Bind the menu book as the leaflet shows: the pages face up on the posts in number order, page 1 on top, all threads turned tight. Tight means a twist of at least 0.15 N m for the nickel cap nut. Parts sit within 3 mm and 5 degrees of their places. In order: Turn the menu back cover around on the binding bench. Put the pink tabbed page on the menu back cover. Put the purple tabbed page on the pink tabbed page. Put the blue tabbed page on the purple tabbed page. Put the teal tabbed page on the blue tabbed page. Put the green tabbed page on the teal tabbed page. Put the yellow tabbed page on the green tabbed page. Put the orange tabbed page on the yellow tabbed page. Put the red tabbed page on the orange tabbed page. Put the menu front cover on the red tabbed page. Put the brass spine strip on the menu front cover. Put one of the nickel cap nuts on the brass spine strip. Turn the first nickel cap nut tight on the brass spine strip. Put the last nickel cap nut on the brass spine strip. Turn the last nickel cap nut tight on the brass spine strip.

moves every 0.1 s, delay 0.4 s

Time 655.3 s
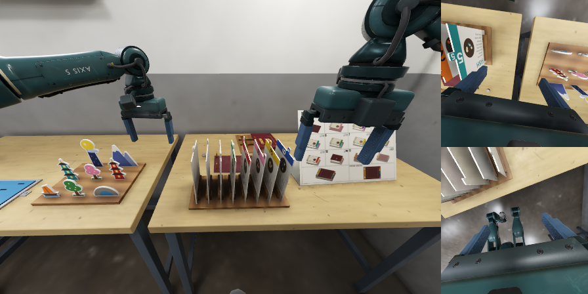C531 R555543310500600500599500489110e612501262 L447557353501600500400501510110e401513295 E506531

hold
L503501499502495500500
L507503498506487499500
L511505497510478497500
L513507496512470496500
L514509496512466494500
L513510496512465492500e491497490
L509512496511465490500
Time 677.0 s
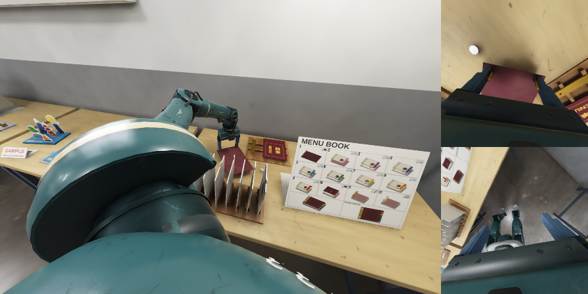C541 R599540235500600500551500414110e595497161 L513640413500600500597500524095e476551358 E559540

L522499494500529499500
L521499492500530500500
L520499490500530500500
L520499487500530500500
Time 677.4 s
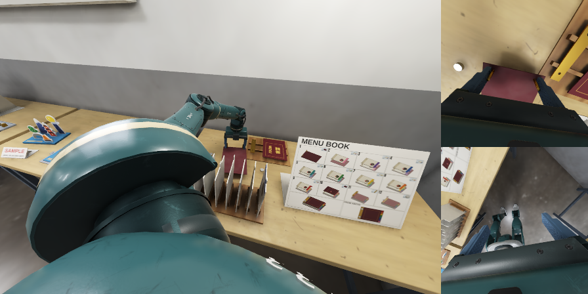C541 R599540235500600500551500414110e595497161 L523640413500600500598500480095e484554357 E559540

L518499485500530500500
L516500482500530500500
L514500480500529500500e499494502
L512500478499529500500e497491501
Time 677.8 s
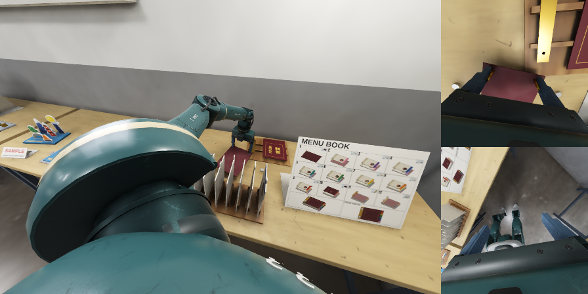C541 R599540235500600500551500414110e595497161 L532640409500600500580500439095e488554356 E559540

L510499475499529500500
L507500471500529500500
L505500468500528500500
L504500466499526500500
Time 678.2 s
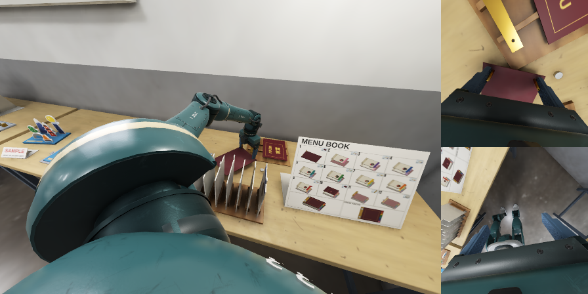C541 R599540235500600500551500414110e595497161 L538640402500600500551500414095e488553357 E559540

L503502467499523500500
L502506474500517501500
L501509482500511501500
L500512490
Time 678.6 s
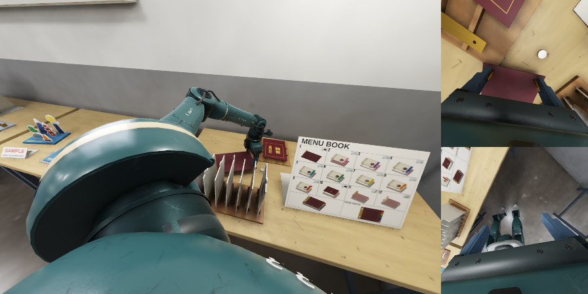C541 R599540235500600500551500414110e595497161 L541640387501600500506500400095e483549358 E559540

L500513496500502500500
L500513500
L500511500
L500508500
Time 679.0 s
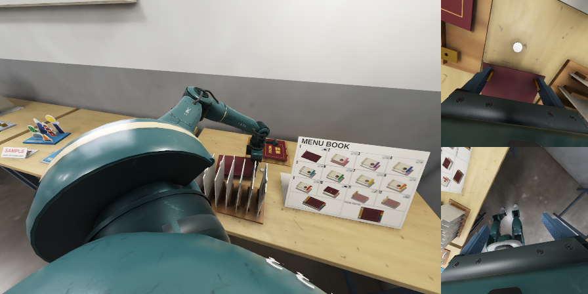C541 R599540235500600500551500414110e595497161 L541644379500600500487500401095e482549358 E559540

L500504500
L500502500
hold
hold
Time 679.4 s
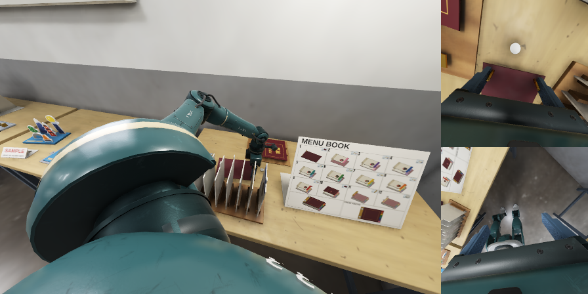C541 R599540235500600500551500414110e595497161 L541649379500600500487500401095e483552357 E559540

hold
hold
hold
L500500500500500500511
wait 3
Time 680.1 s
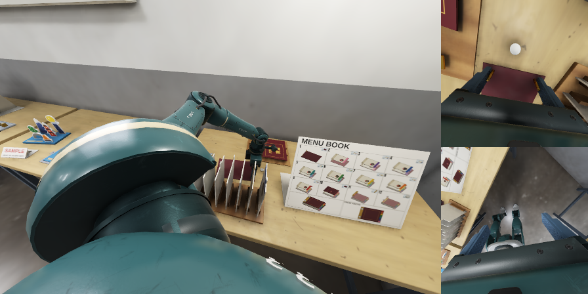C541 R599540235500600500551500414110e595497161 L541649379500600500486500401095e484552357 E559540

L500499500500500500503
L500496500
L500489500
L500481500
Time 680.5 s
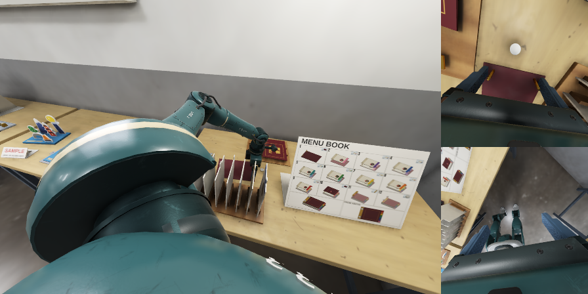C541 R599540235500600500551500414110e595497161 L541649379500600500486500401106e484552357 E559540

L499472500499502500496
L497464499497505500500
L495454495494512499477
L492444490490521498500
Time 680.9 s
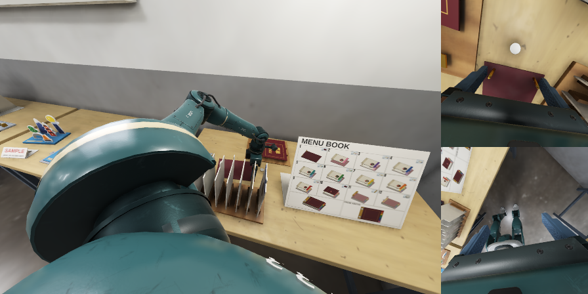C541 R599540235500600500551500414110e595497161 L542646379500600500486500401109e482550358 E559540

L490438485488530497465e476481500
L490435479488536495500e478482498
L491438473490540493460e478484497
L491444468494542492500
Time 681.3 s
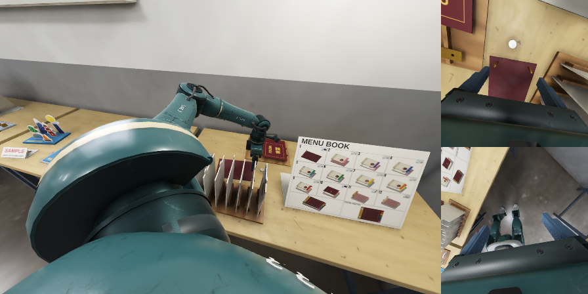C541 R599540235500600500551500414110e595497161 L540629377501600494474494404092e473543358 E559540

L489453463498544491465
L485465459503544492500
L479479455507544493482
L473492452511542495500
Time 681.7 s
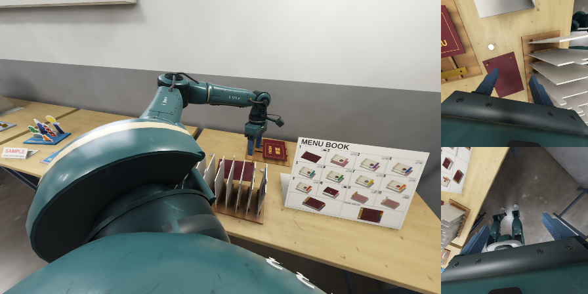C541 R599540235500600500551500414110e595498161 L536602368502598478428487432056e464537357 E559540

L471502456513537497500
L474508464512529499500
L482509475508519500500
L492505488
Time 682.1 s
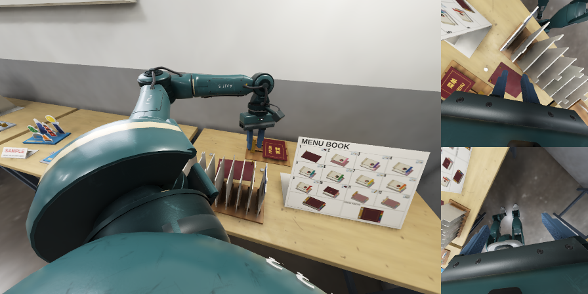C541 R599540235500600500551500414110e595497161 L529589350501599485401499489024e452537355 E559540

hold
L500500500500500500500
hold
hold
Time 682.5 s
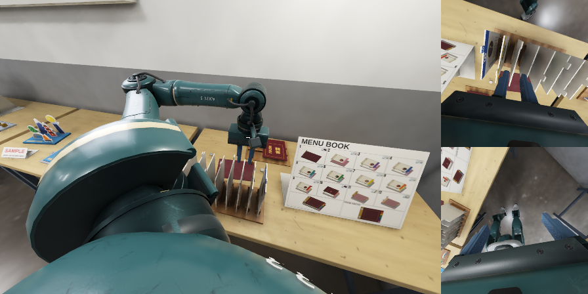C541 R599540235500600500551500414110e595497161 L520592337500600500403500526024e447539353 E559540

hold
L501508501
L501516501
L501521502
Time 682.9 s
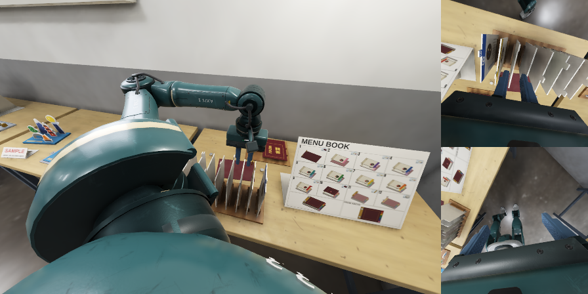C541 R599540235500600500551500414110e595497161 L519592337500600500403500526024e447539353 E559540

L501523502500500500494
L501524501
L501523500500500500493
L500520500
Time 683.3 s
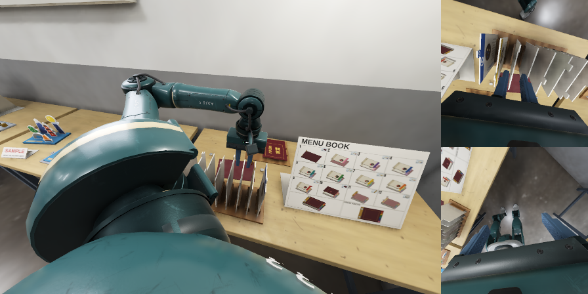C541 R599540235500600500551500414110e595497161 L520596337500600500403500526024e447540353 E559540

L500516500
L500509500
hold
hold
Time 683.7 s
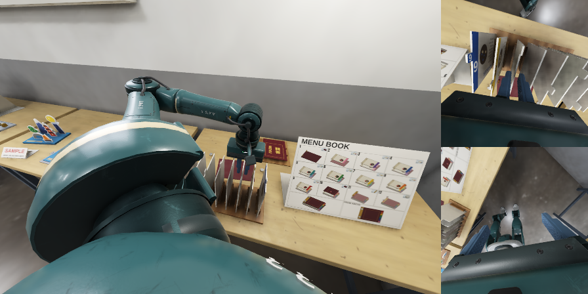C541 R599540235500600500551500414110e595497161 L520606337500600500403500526015e448541353 E559540

L500500500500500500485
hold
hold
hold
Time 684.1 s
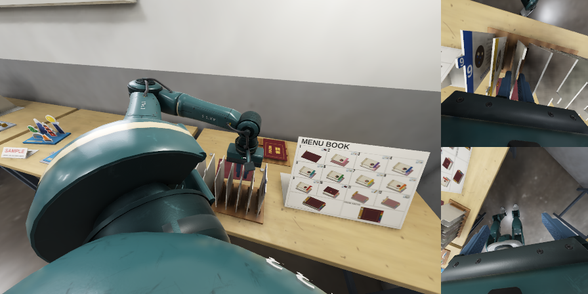C541 R599540235500600500551500414110e595497161 L520609337500600500403500526015e449542354 E559540

hold
hold
L500490500
L500480501
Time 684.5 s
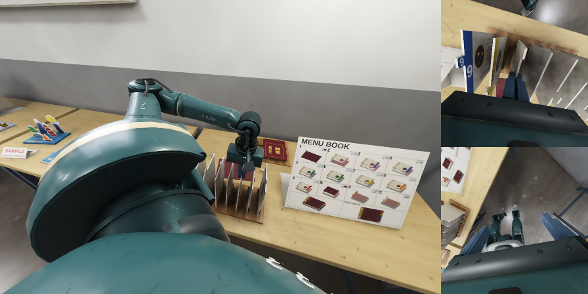C541 R599540235500600500551500414110e595497161 L520609337500600500403500526002e449542354 E559540

L502473508
L505473517
L509479532
L512486545e508494502
L514491553e512492503
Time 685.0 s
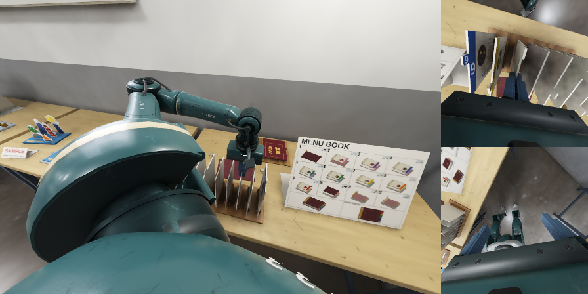C541 R599540235500600500551500414110e595497161 L520604338500600500403500526002e448541353 E559540

L514493555500499500500
L511495554499494499500
L506496552496487497500
L497499545491476495500
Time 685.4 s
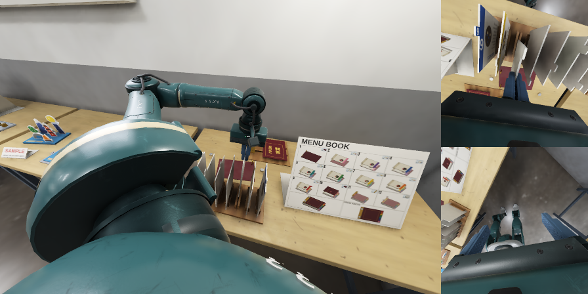C541 R599540235500600500551500414110e595498161 L524596353500600499403500526002e451539354 E559540

L490502537485466494500
L488505527479462494500
L488507519474461495500
L490509512471462497500
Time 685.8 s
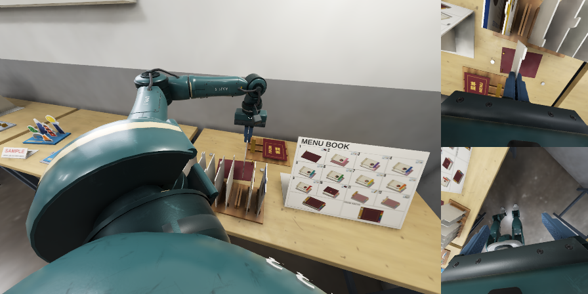C541 R599540235500600500551500414110e595497161 L528594375503600494401504512002e455538356 E559540

L491510508470463498500
L492510505468464498500
L493511504466464499500
L494513502464464500500
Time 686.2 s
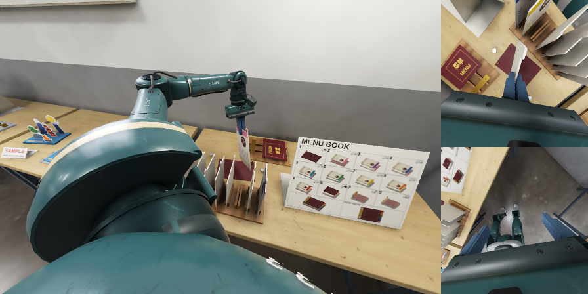C541 R599540235500600500551500414110e595497161 L523596386521592468410505456002e455540356 E559540

L494514501463464501500e501512500
L493515500464465501500
L492517500464466501500
L490520499464466502500
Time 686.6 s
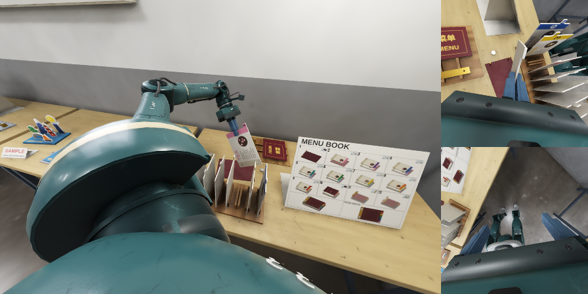C541 R599540235500600500551501414110e595497161 L519601388547570446445474420002e457545356 E559540

L490523498464467502500
L488527496464467502500
L485532494464468502500
L484535492469472501500
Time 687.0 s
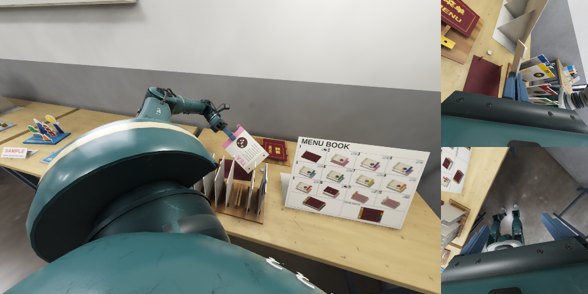C541 R599540235500600500551501414110e595497161 L516608388575541447488431429002e453550354 E559540

L486535492475478501500
L491527494484487501500
L496518496493494500500
L500508499498498500500
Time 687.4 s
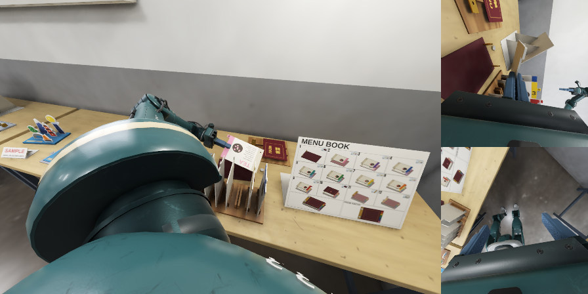C541 R599540235500600500551501414110e595497161 L510620386594521472514404475002e447554352 E559540

hold
L501499500
hold
L500500500500500499500
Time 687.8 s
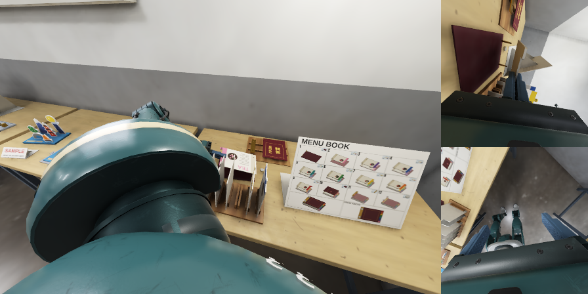C541 R599540235500600500551500414110e595497161 L506631384597518485517402497002e448558351 E559540

L500502501
L500505501e507505501
L500506501e508504501
L501506502
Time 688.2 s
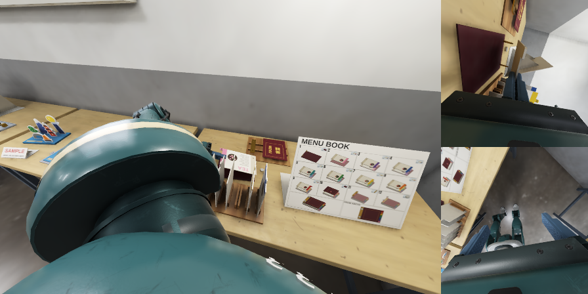C541 R599540235500600500551500414110e595497161 L507631384597518485517402497002e448558351 E559540

L500507501
L500506501
L500506500
L500507500
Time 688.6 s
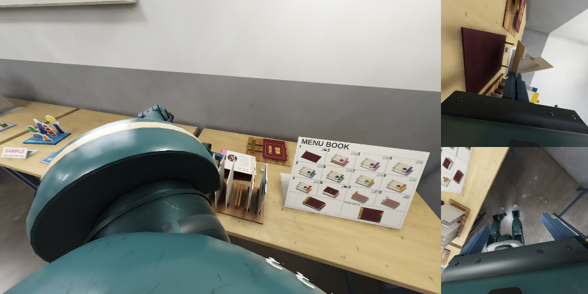C541 R599540235500600500551500414110e595497161 L507633385597517485517401497002e451561352 E559540

L500508499
L500507500
L500504500
hold
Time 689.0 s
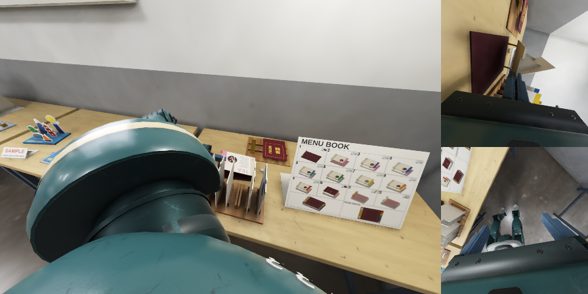C541 R599540235500600500551500414110e595498161 L507636385597517485517401497002e453564351 E559540

hold
L500500500
L500500500500500500510
L500500500500500500508
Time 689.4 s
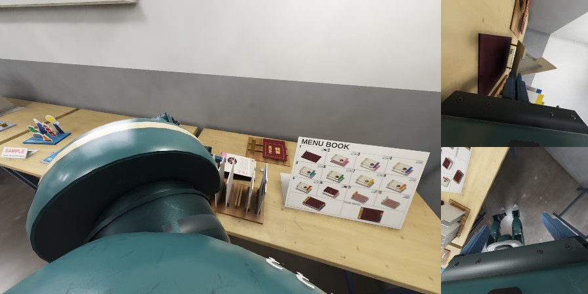C541 R599540235500600500551500414110e595498161 L507638385597517485517401497002e454566351 E559540

L500500500500500501513
L499501501500500505500
L497503501501500509510
L496505501502500513500
L495508501503500517505
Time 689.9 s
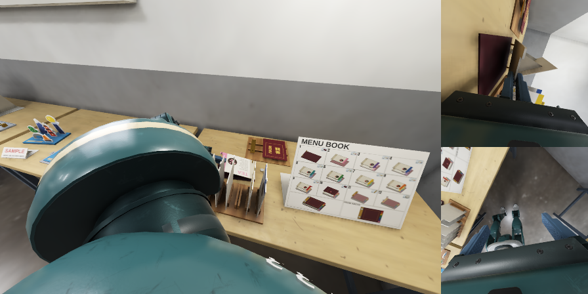C541 R599540235500600500551500414110e595498161 L507638385597517485517402497010e454566351 E559540

L494509502503501519500
L493510501503501519504
L491508502503500516500
L487505502502500511500
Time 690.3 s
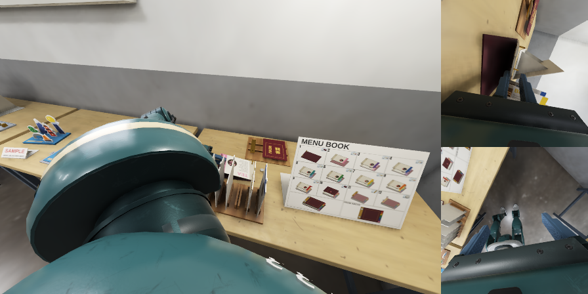C541 R599540235500600500551500414110e595498161 L506640385594532486532405496025e450558352 E559540

L482500502501500506500
L480492503501501502500
L486477501502508499500
L494462498505517496497
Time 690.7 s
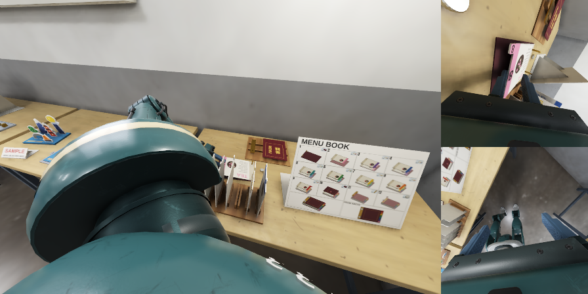C541 R599540235500600500551500414110e595498161 L502643386583555488554416492030e445551352 E559540

L502449493511528491500
L507441488516537488500
L509438485521542486500
L508439482525544485500
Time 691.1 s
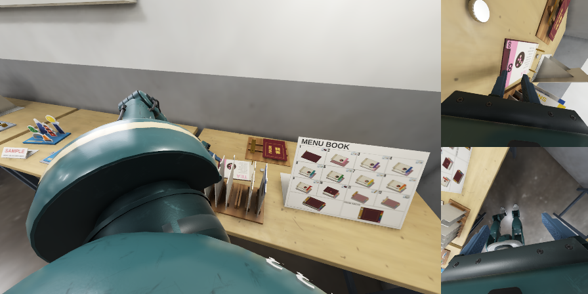C541 R599540235500600500551500414110e595498161 L496637386580557483555418485030e440547349 E559540

L507443479527543485500
L506448477528541485500
L504456476529539486497
L502465477529537488500e488498492
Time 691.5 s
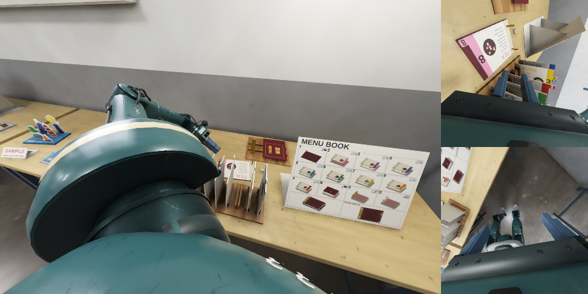C541 R599540235500600500551500414110e595498161 L498612381572553455521421442027e435543347 E559540

L499475476529537490500e487501492
L497482476530537491500
L494490476530538493500
L491497476530538495500
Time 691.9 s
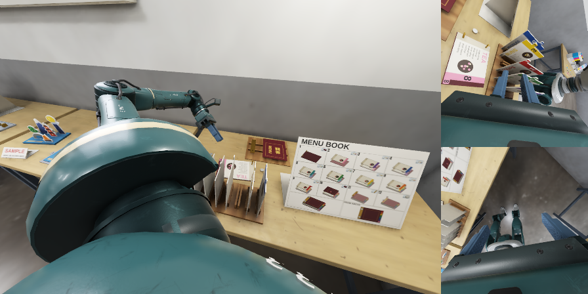C541 R599540235500600500551500414110e595498161 L500592371552563442464454418024e430540343 E559540

L489504476530538497500
L488510477529538499500
L486516477527539502500e487501488
L486519477526538504500
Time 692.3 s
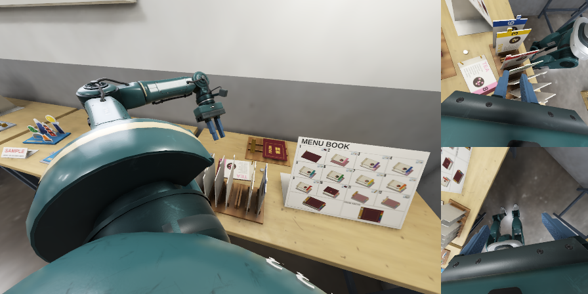C541 R599540235500600500551500414110e595497161 L499585361529583452420494440024e424540339 E559540

L487519480522532505500
L489517483517525505500
L494510490509514503500
hold
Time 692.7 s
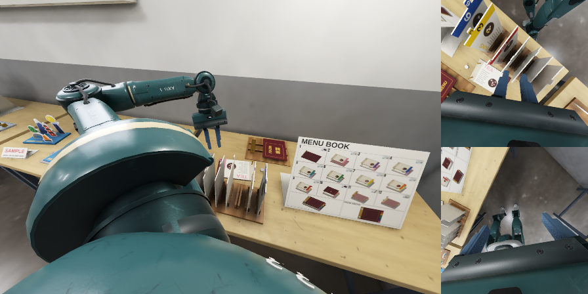C541 R599540235500600500551500414110e595497161 L493591351509598480400508495024e419539333 E559540

L500501500500500500500
hold
hold
hold
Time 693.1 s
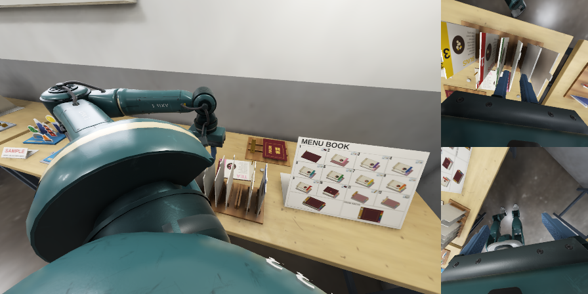C541 R599540235500600500551500414110e595498161 L490596345500600500404500526024e416538331 E559540

L500508501
L499516502500499501494
L499522501
L500523501500500500492
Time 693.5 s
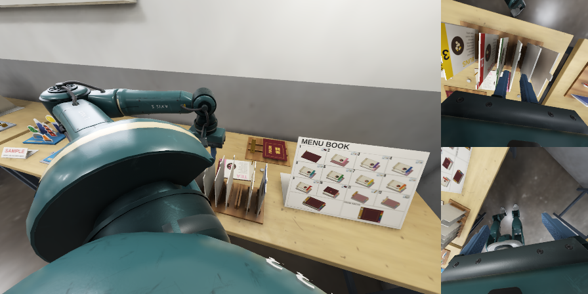C541 R599540235500600500551500414110e595498161 L490596345500600500403500526024e416538331 E559540

L500522500
L500518500
L500510500
hold
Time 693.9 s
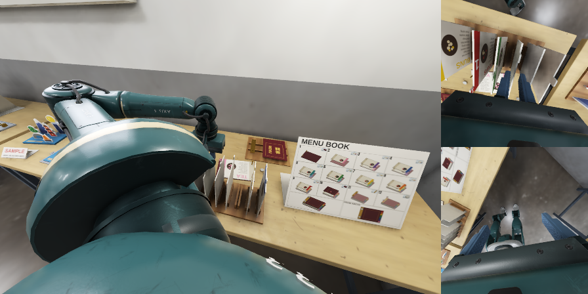C541 R599540235500600500551500414110e595497161 L489605346500600500403500525015e417537332 E559540

hold
L500500500500500500485
hold
L500500500
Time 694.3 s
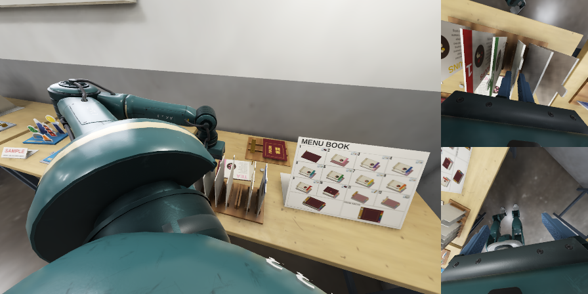C541 R599540235500600500551500414110e595498161 L489609346500600500403500526015e418537333 E559540

hold
hold
hold
L500490500e496503497
L500480501e496505496
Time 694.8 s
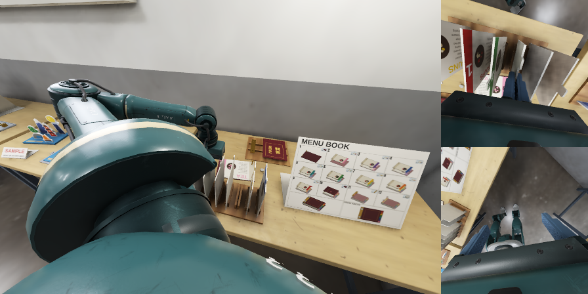C541 R599540235500600500551500414110e595497161 L489609346500600500403500526002e418537333 E559540

L502473508
L505473518
L509479533
L513486546
L515491553
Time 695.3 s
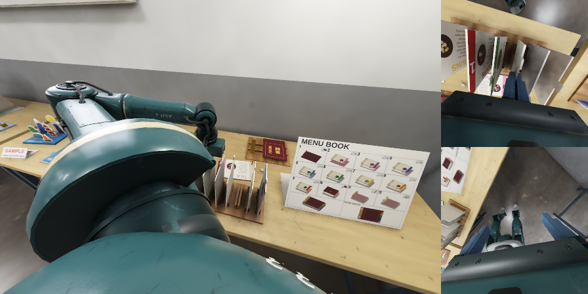C541 R599540235500600500551500414110e595498161 L489604346500600500403500525002e417538332 E559540

L515494554501499500500
L515497551500494499500
L514498546498488497500
L513502535493477493500
